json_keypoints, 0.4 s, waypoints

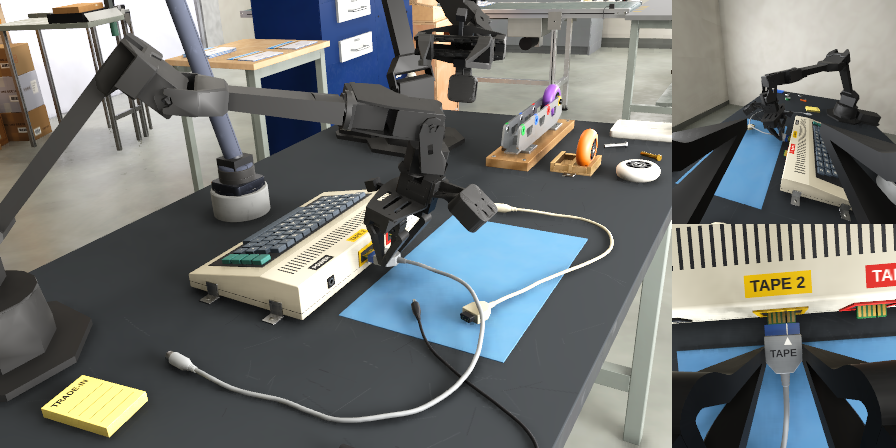R 363 -62 31, -28 -3 -96, -7 100 -1, 29. L 298 201 236, 26 -96 -13, -96 -27 5, 66. Camera 835 -722 442, -60 69 -41, 78 62 -8
{"right": {"points": [397.2, -59.3, 145.6, 364.9, -86.8, 30.7, 361.3, -38.1, 30.4]}, "left": {"points": [266.5, 315.9, 251.5, 256.4, 189.5, 238.5, 339.1, 212.6, 234.1]}}

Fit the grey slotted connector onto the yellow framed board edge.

{"right": {"points": [394.6, -60.2, 145.5, 361.5, -82.3, 30.6, 359.0, -43.6, 30.4]}, "left": {"points": [266.6, 315.9, 251.4, 256.5, 189.5, 238.5, 339.2, 212.6, 234.0]}}
